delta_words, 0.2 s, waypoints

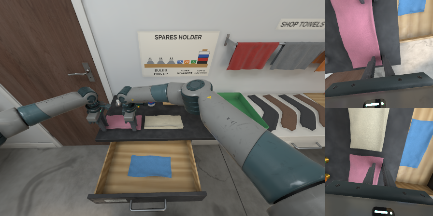R -171 617 498, 0 100 5, 0 5 -100, 26. L -358 618 498, 0 100 6, 0 6 -100, 26. Base. Head 0 42. Camera 1433, 0 67 74, 100 0 0

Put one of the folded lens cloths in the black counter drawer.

R down 2 L left 1 down 1 B500500500
